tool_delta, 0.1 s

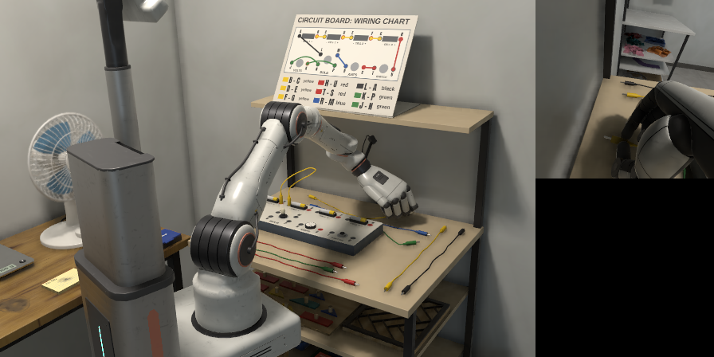R 390 750 1701, 33 90 28, 64 0 -77, 0, tips 24 51 154, 26 78 156, 9 62 97, -14 57 87, -30 56 79. Camera 1519, -2 34 94, 100 5 0

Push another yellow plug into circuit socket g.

R505500491500500500501t500503499i500497498m500500496r500500498l500501497
